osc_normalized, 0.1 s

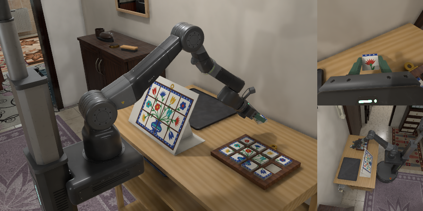R 815 -167 96, 73 -29 -62, -39 -92 -3, 49. Base. Camera -317 -1002 854, 49 75 -45, 82 -57 -6

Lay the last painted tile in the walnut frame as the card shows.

[-0.076, -0.165, -0.011, 0.020, 0.014, -0.179, 0.29, 0.000, 0.000, 0.000]
